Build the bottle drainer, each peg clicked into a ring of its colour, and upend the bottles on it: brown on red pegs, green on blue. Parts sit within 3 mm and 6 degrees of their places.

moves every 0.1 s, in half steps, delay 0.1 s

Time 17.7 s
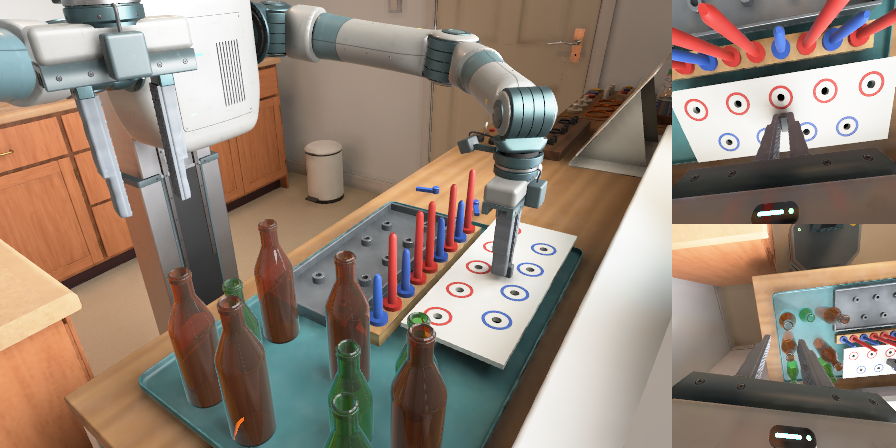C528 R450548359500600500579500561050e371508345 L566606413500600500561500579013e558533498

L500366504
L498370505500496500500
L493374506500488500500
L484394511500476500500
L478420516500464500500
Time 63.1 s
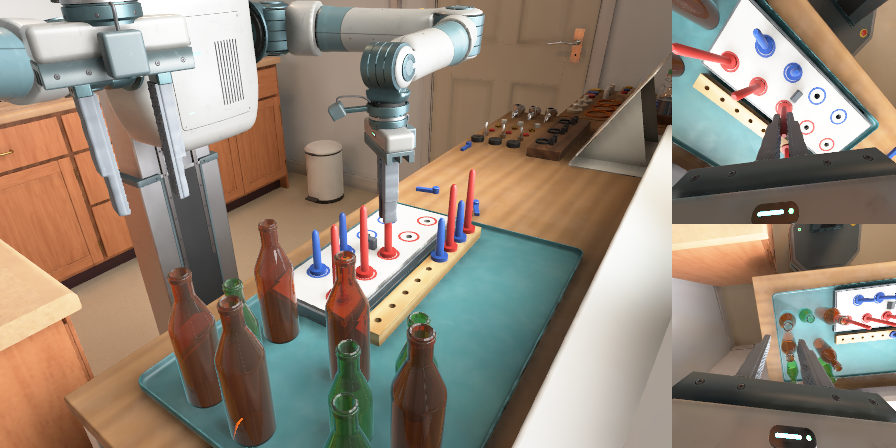C528 R450548360500600500579500561050e372508345 L520597438500600500478500598011e564526510

L501498503
L501494503
hold
hold
L499494502
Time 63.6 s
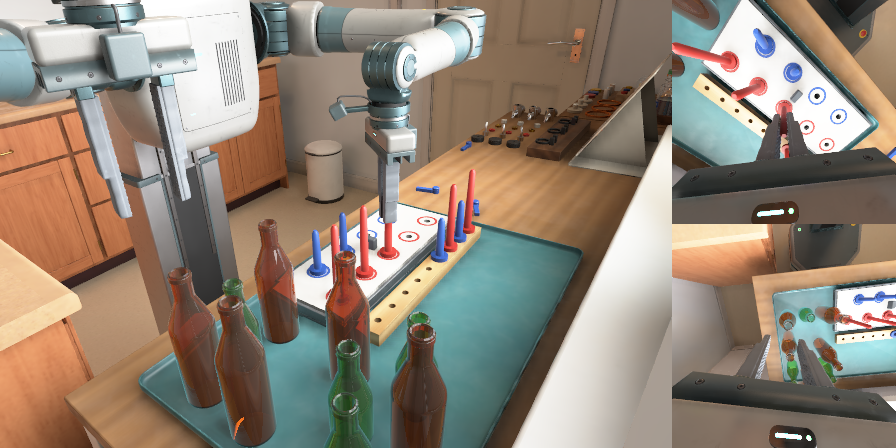C528 R450549359500600500579500561050e371508345 L520597438500600500478500598011e564526511

hold
L499494502498500499514
hold
hold
hold
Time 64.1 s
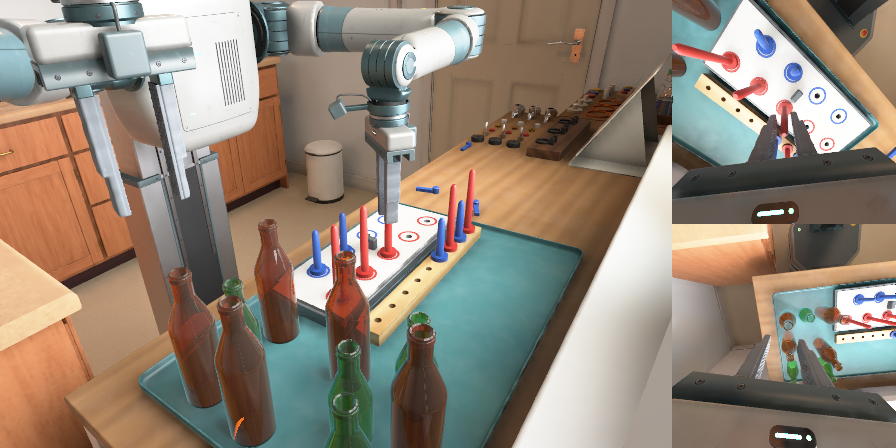C528 R450548359500600500579500561050e371508345 L520596437500600499478501598025e564526511

L505498504500498500510
L529492513
L557486519
L589482511500500500500
L605482494
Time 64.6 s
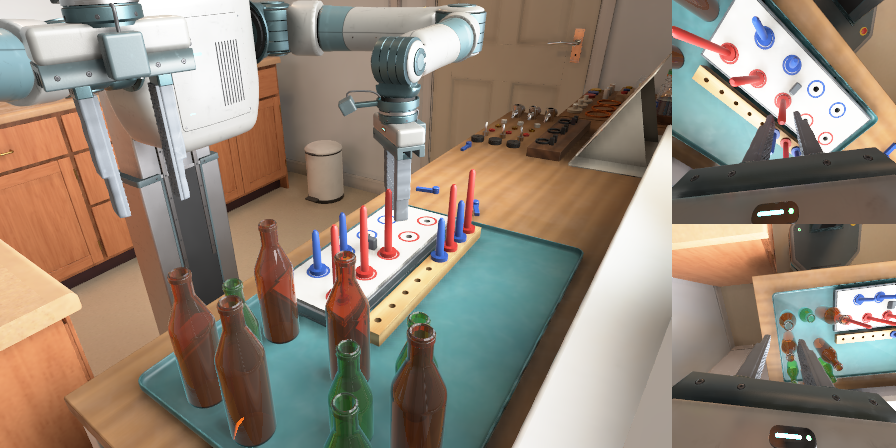C528 R450548359500600500579500561050e371508345 L528594439500600500477500597035e565525516

L599488474
L579492465
L546498470
L522498484
hold
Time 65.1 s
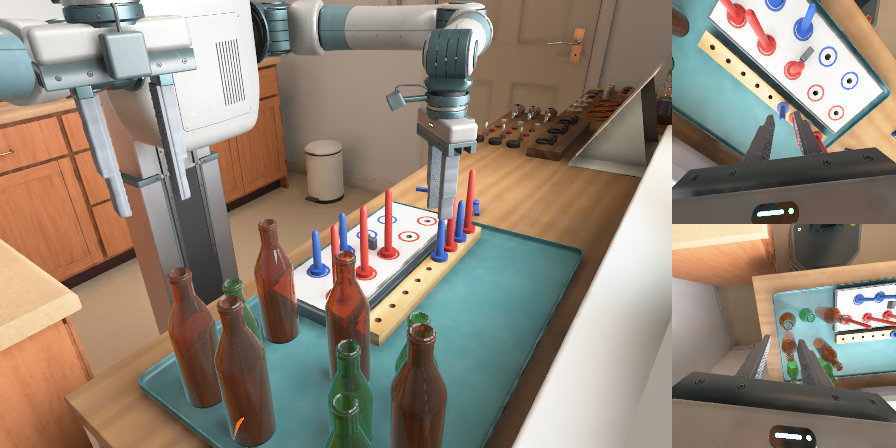C528 R450549359500600500579500561050e371508345 L543593433500600500478500597035e565524516

hold
hold
hold
hold
L499530502
L501560503
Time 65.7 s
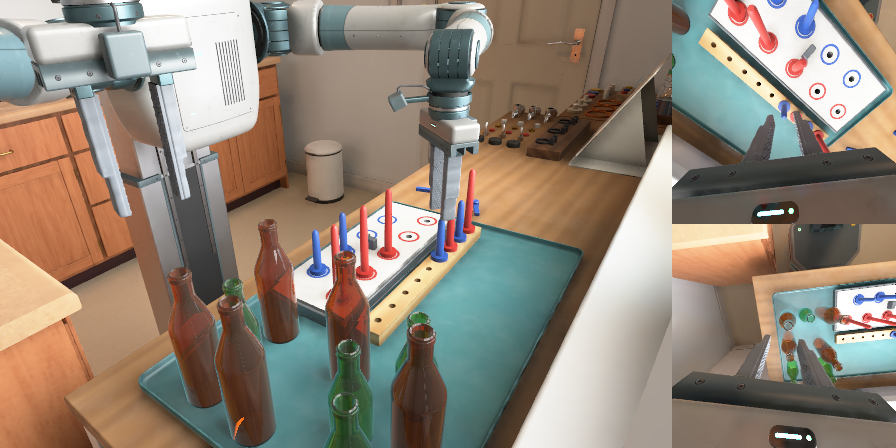C528 R450548359500600500579500561050e371508345 L544594433500600500477500597035e565524516

L500584504
L501580503
L498556504
hold
hold
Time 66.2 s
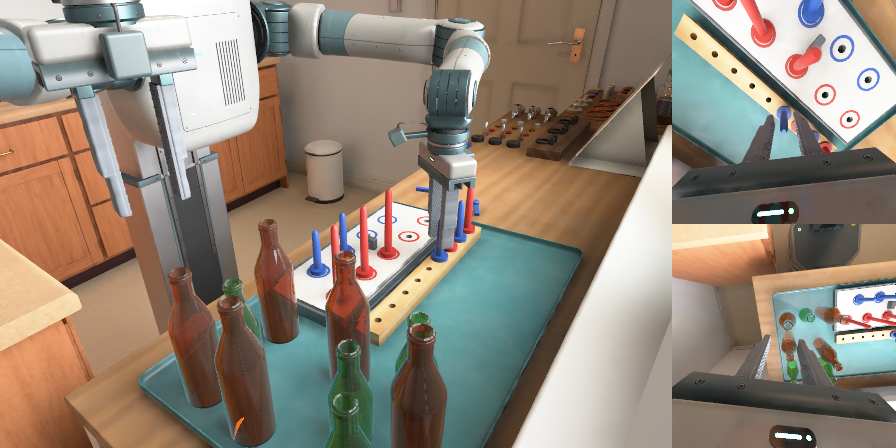C528 R450548359500600500579500561050e371508345 L544608433500600500477500597035e565533516

hold
hold
L501498503500500500464
hold
hold
L499498502
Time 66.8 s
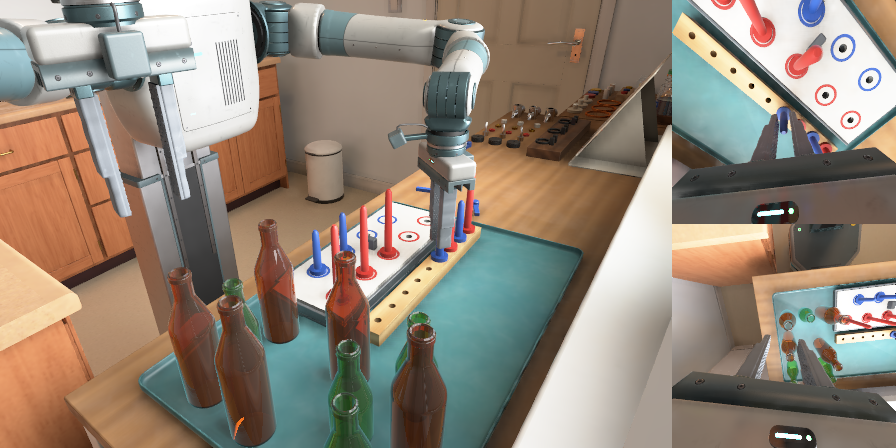C528 R450548359500600500579500561050e371508345 L544608434500600500477500597013e565533516

hold
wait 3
L499466502e502474496
L492438508e504462502
L464436528e507462514
L430462555
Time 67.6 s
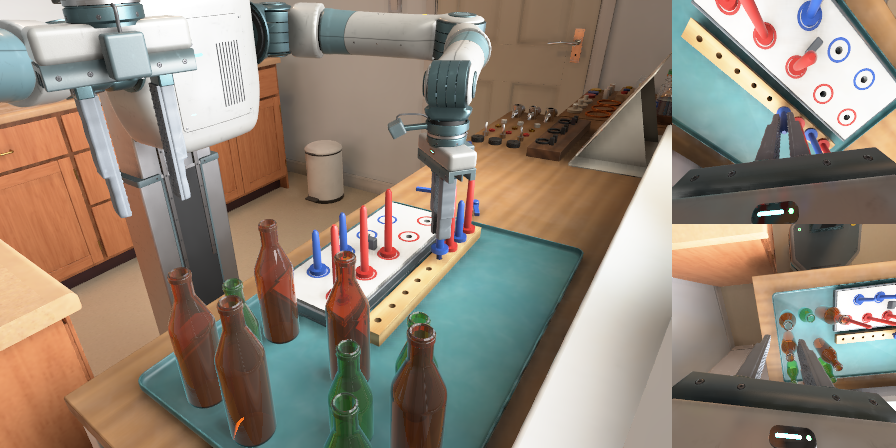C528 R450548359500600500579500561050e371508345 L542601434500600500477501597013e565528517

L404484574
L397490581
L392492582
L396494579
L409500569
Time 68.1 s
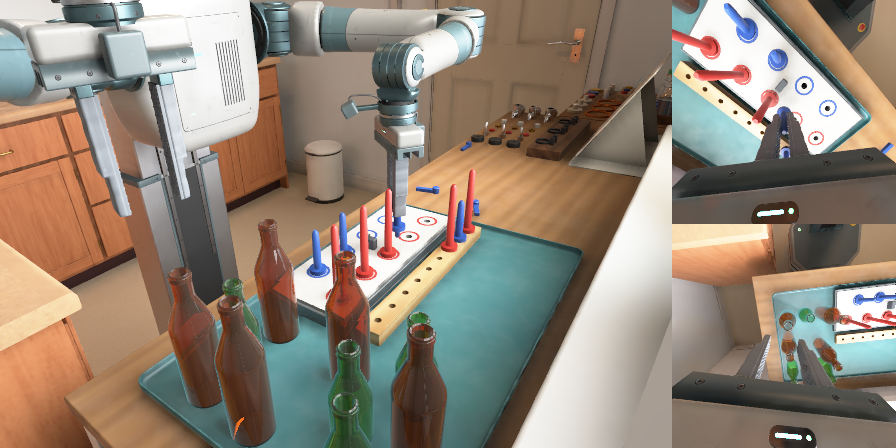C528 R450548359500600500579500561050e371508346 L521598450501600499478501597013e567527522

L428506556
L453508536
L476506520
hold
hold
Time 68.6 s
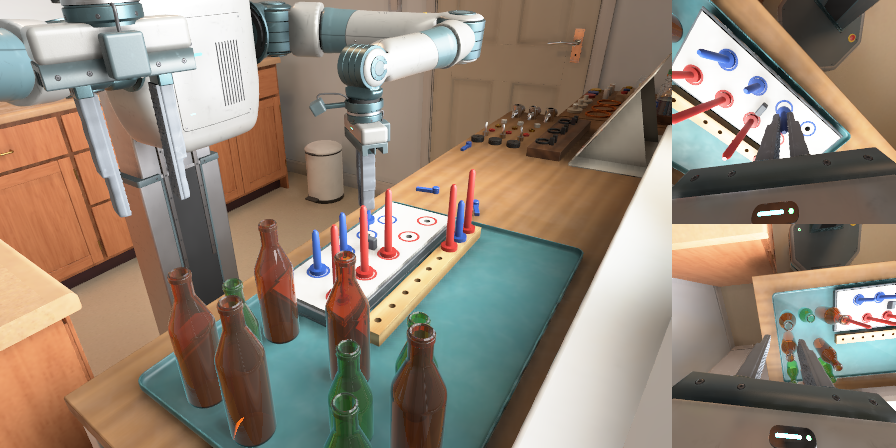C528 R450548359500600500579500561050e371508345 L511600457500600500477500597013e567529521

hold
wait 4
L499514502e500504500
L499528502
L499540502
L499542502
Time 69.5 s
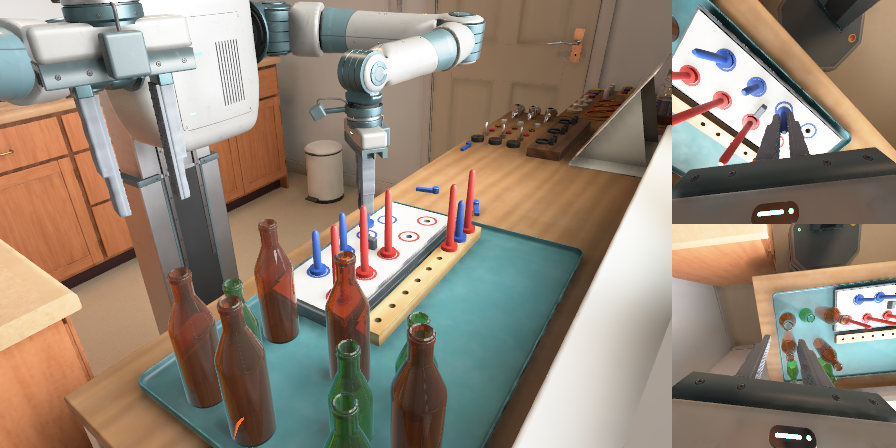C528 R450548359500600500579500561050e371508345 L511603457500600500478500597013e566531521

L498540504
L499538502
L501532503
L501532503
L501526503
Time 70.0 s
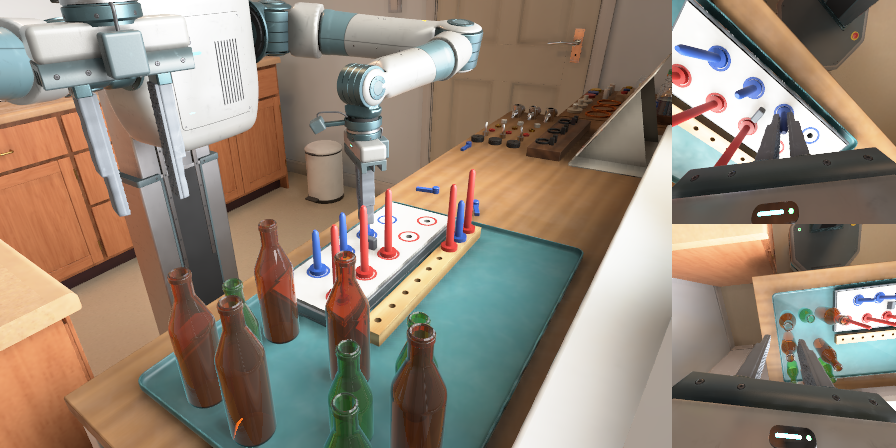C528 R450548360500600500579500561050e371508345 L511607457500600500478500598013e566534521

L501524503
L499510502
L499496502
L499492502
hold
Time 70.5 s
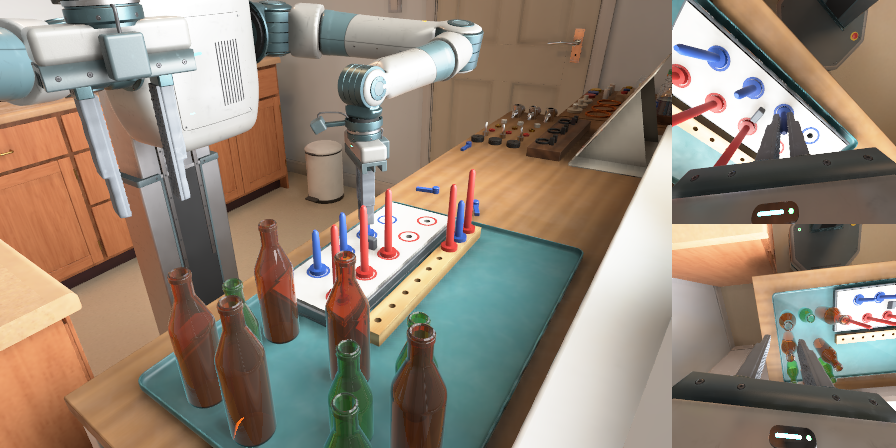C528 R450549359499600500579500561050e371508345 L511608457500600500478500598013e566534521

hold
hold
L499492502
L499492502498500499513
hold
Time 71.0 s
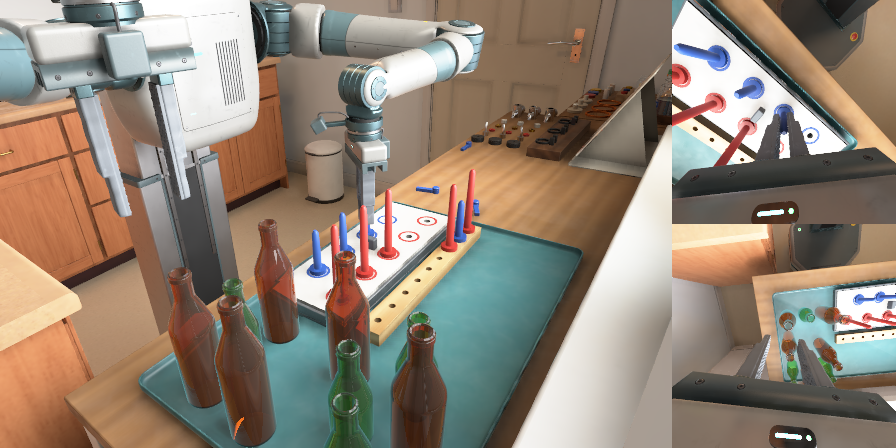C528 R450548359500600500579500561050e371508345 L511608457500600500478500597018e566534521

hold
hold
L500496504500500500510
L501472503
L504442502
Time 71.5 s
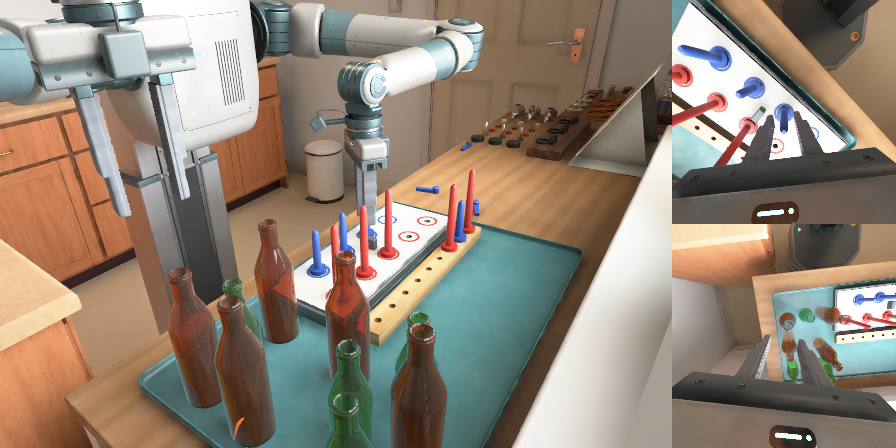C528 R450548359500600500579500561050e371508345 L511606457500600500478500597036e566533521

L516412498
L537400495
Re504498500 L567410488e508436532
L591428481
L608446478
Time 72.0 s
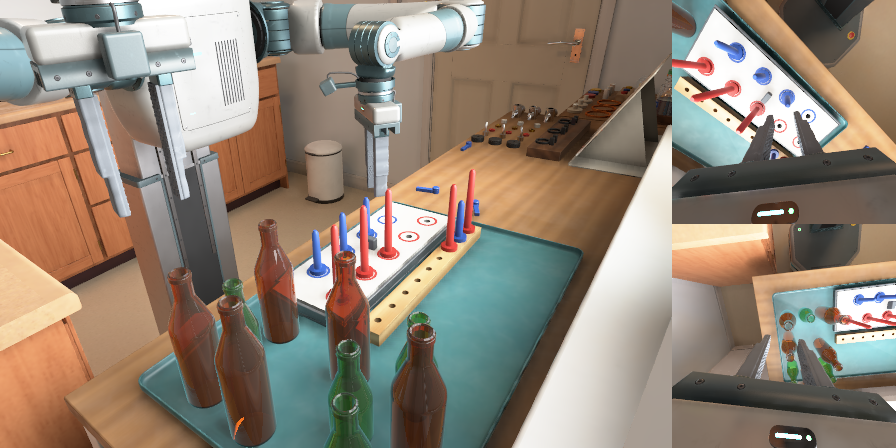C528 R450548359500600500579500561050e371508346 L521588455501600500478501597036e568520526

L612454473
L615464463500500500500
L608474453
L593486451
L572494455
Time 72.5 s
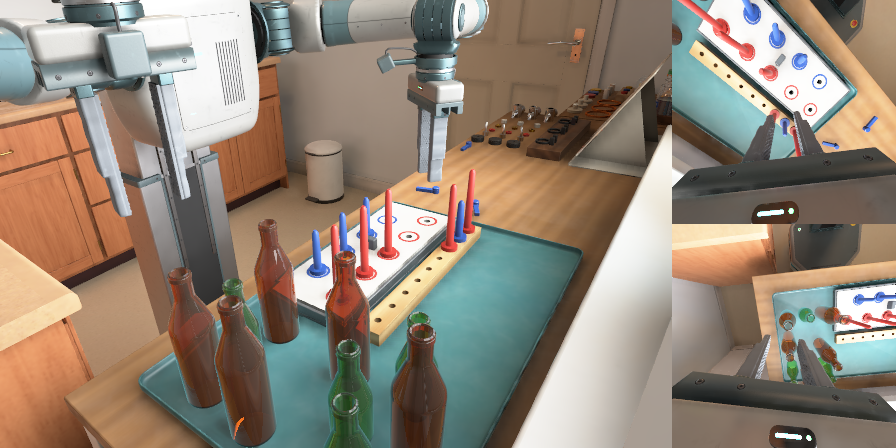C528 R450548359500600500579500561050e371508346 L544581446499600500478500598036e568517528

L544498469
L522500485
hold
hold
hold
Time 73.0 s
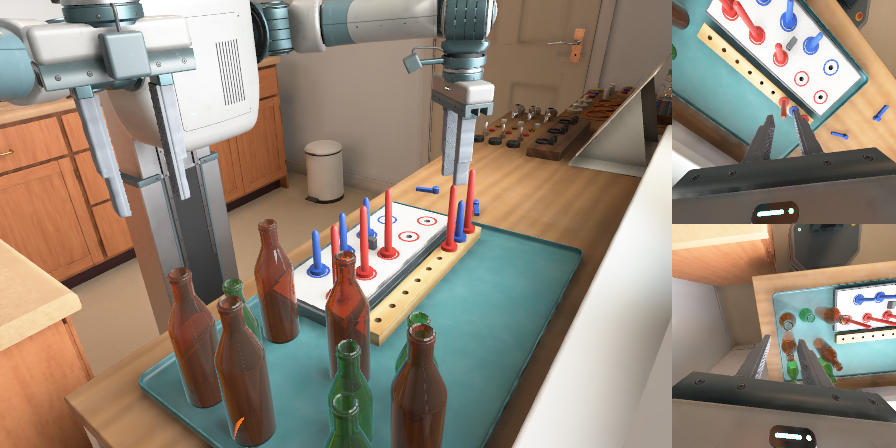C528 R450548359500600500579500561050e371508346 L550580442500600500478500598036e568517526

hold
hold
L499518502
L499538502
L499564502
L499576502e500536496
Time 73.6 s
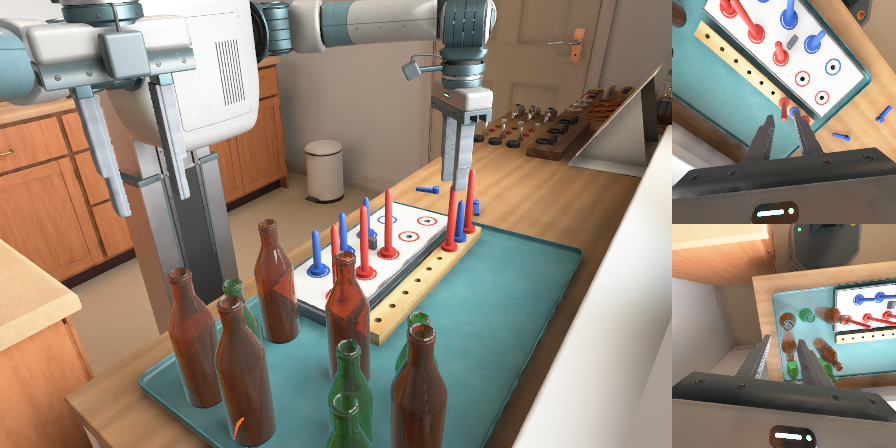C528 R450548359500600500579500561050e371508346 L550586442500600500478500598036e568520525

L499574502e499538497
L499560502e499530497
L499534502
hold
hold
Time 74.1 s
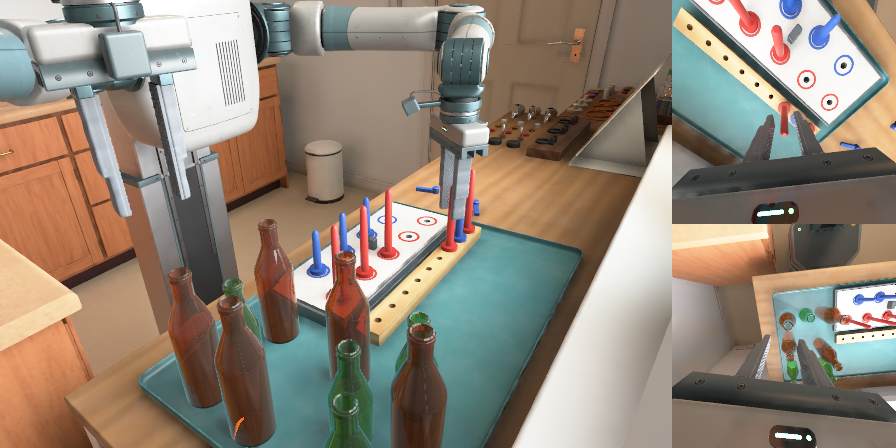C528 R450548359500600500579500561050e371508346 L550598442500600500478500598036e568526525

hold
L501500503500500500464
hold
hold
hold
hold
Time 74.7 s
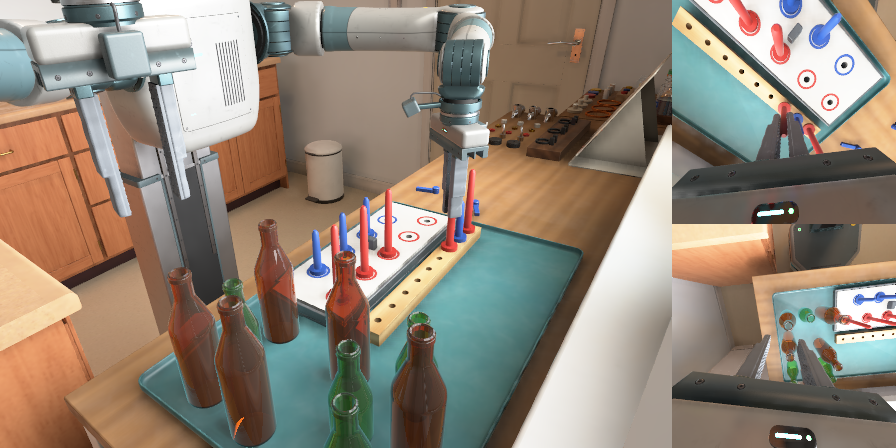C528 R450548359500600500579500561050e371508346 L550598442500600500478500598011e568526525

hold
L499466502
L495438507
L471436520
L443458540
L424480554
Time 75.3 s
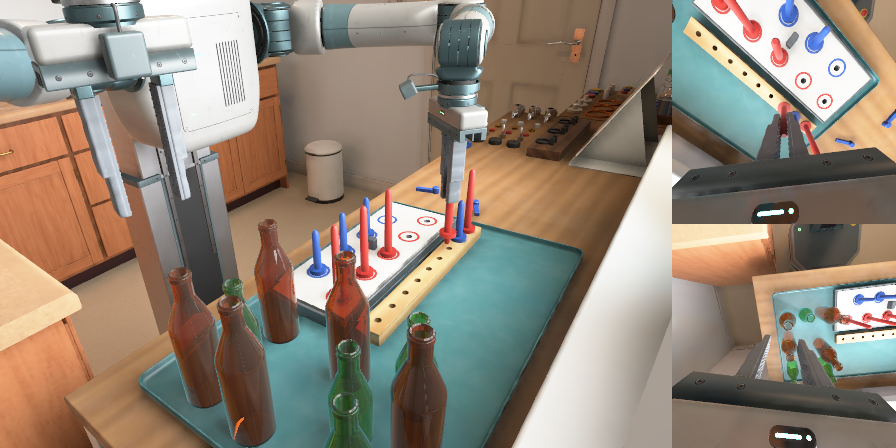C528 R450548359500600500579500561050e371508346 L546589444501600500478500598011e568521527

L420488557
L431498548
L447504536
L468506523
L484504512
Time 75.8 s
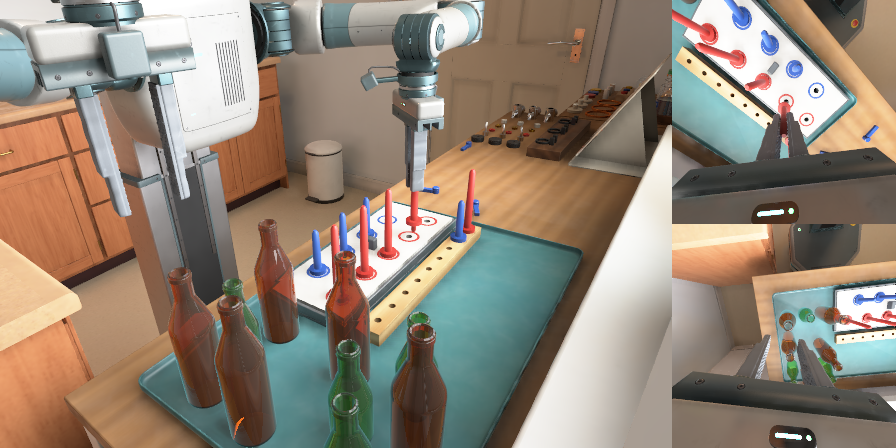C528 R450548359500600500579500561050e371508346 L533589453501600500478500598011e568521530

hold
hold
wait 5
L499514502
L499528502
L499540502
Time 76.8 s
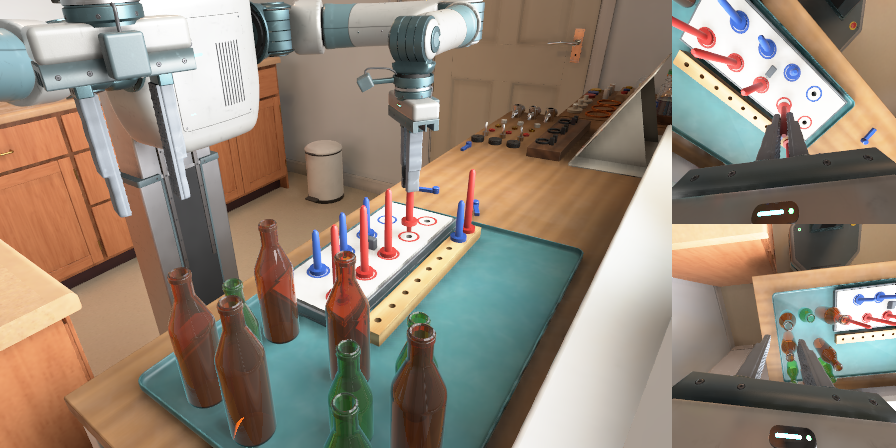C528 R450548359500600500579500561050e371508346 L532590453500600500478500598011e568523530

L501540503
L498538504
L499538502
L499532502
L501530503
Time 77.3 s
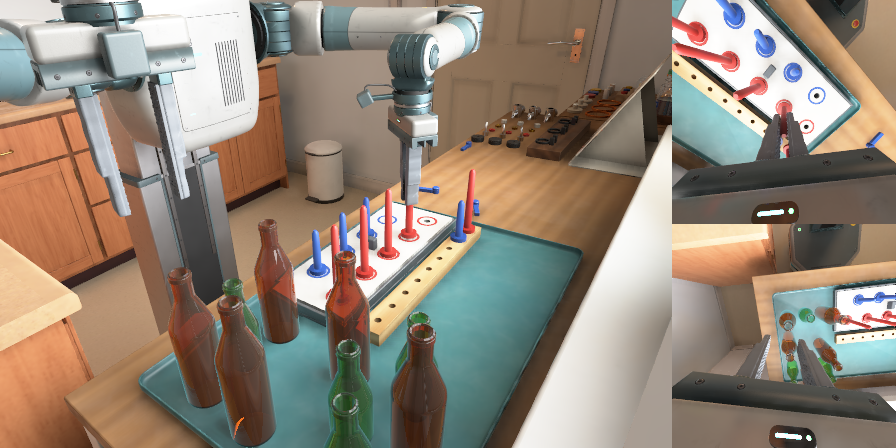C528 R450548359500600500579500561050e371508346 L532597453501600500478500598012e568527530

L501526503
hold
L501512503e500500500
L499498502
L499496502
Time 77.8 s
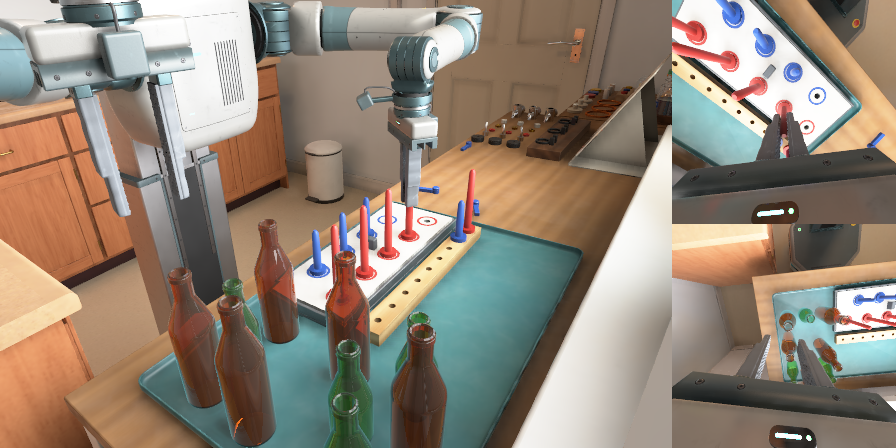C528 R450549359500600500579500561050e372508346 L532597453500600500478500598011e568526530

hold
hold
hold
hold
L499496502498500499514
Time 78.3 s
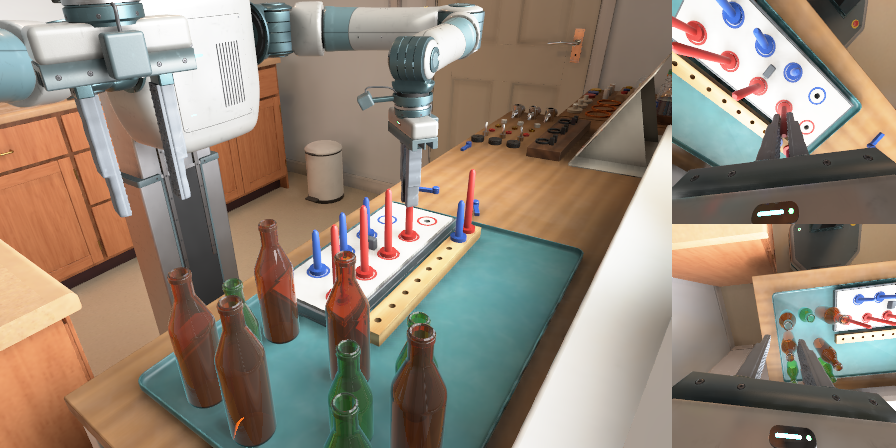C528 R450548359500600500579500561050e371508346 L532597453500600500478500598011e568526530

hold
hold
hold
L504498506500500500510
L528492517
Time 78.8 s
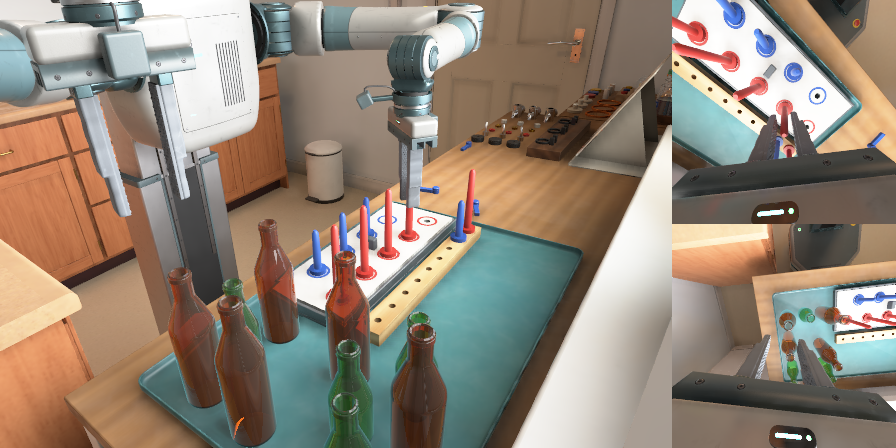C528 R450548359500600500579500561050e371508346 L532596453500600500478500598035e568525530

L559484526
L592480519
L611480501
L604486478
L582492466
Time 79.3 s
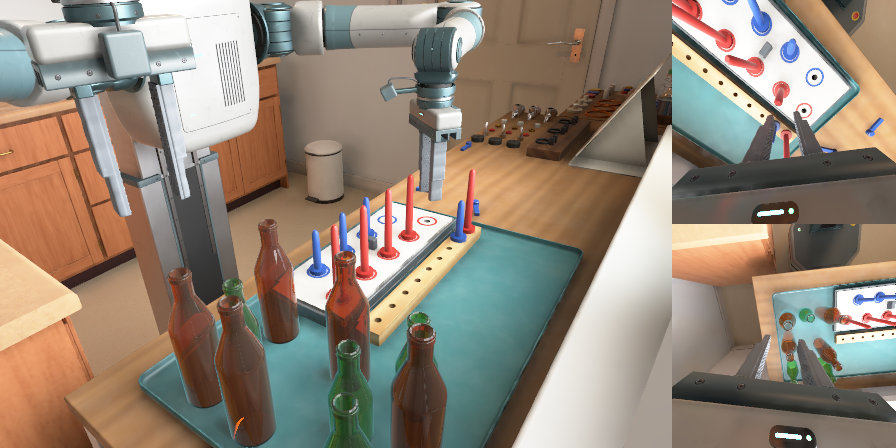C528 R450548360500600500579500561050e371508346 L548593455500600500478500598035e569524538

L549498469
L523498482
L507498494
L502498501498500499500
hold
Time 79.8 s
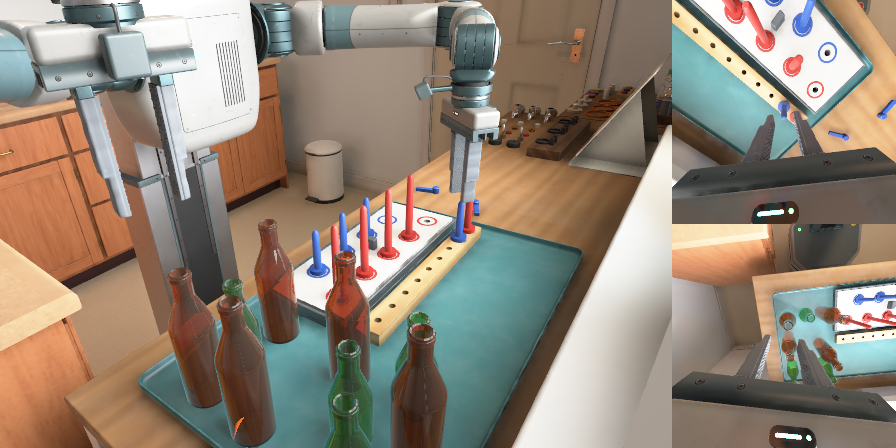C528 R450548359500600500579500561050e371508346 L557593450500600500478500598035e569524535

hold
hold
hold
hold
L498528504
L499560502
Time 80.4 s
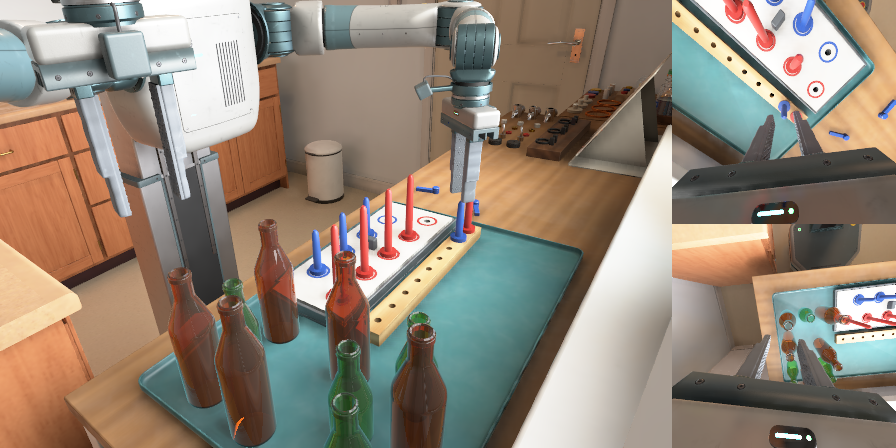C528 R450548359500600500579500561050e371508346 L557594450500600499478501598035e569524535

L499584502
L500580500e496540489
L499556502
hold
hold
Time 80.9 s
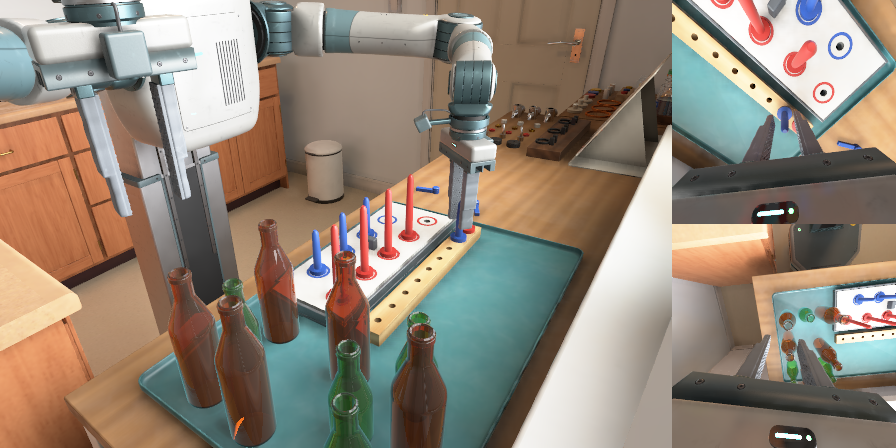C528 R450548359500600500579500561050e371508346 L557608450500600500478500598035e569531535

hold
hold
L499498502500500500464
hold
hold
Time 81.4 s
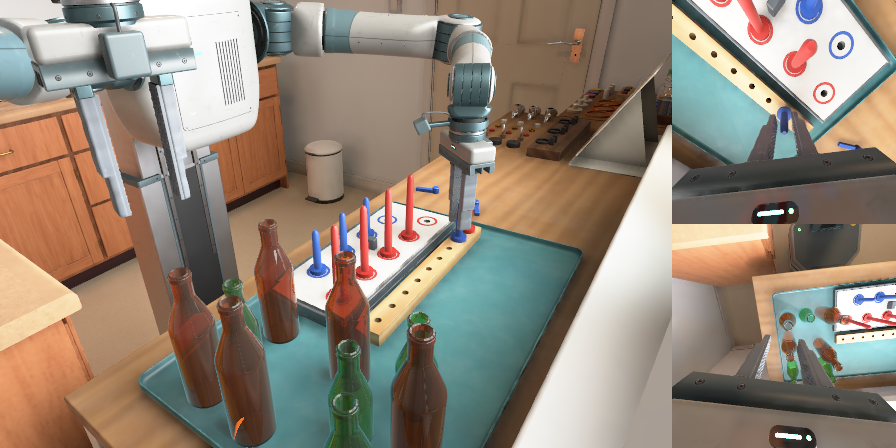C528 R450548359500600500579500561050e371508346 L557608450500600500478500598013e569531535

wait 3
L499466502
L493438506
L464436528
L427462553
L401484570
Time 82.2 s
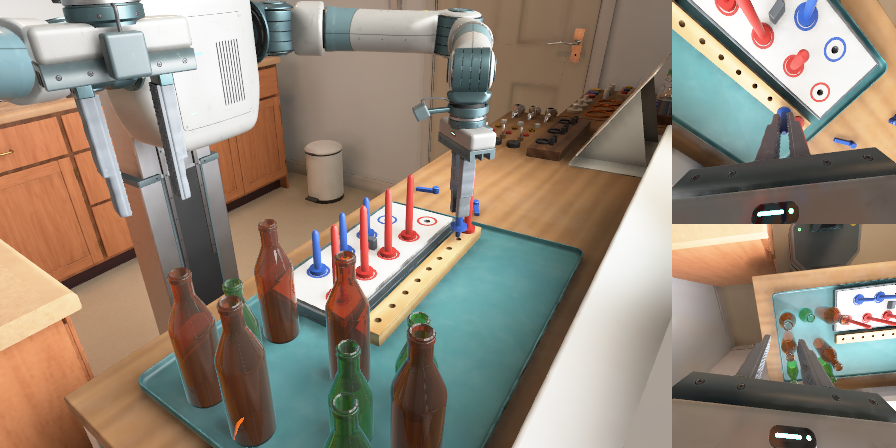C528 R450548359500600500579500561050e371508346 L554600452500600500478501597013e569527537

L393490575e503496534
L390492576e501496527
L393494575
L406500566
L425506552
